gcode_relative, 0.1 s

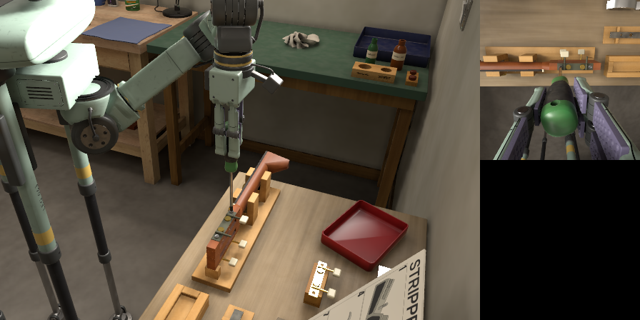R 586 -228 275, 1 -3 -100, -32 -95 3, 33. Base. Camera 626 -892 689, -3 82 -57, 100 5 3

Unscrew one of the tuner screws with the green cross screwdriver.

G91 G1 X0.0 Y0.0 Z0.0 A0.0 B0.6 C12.5 S23.4
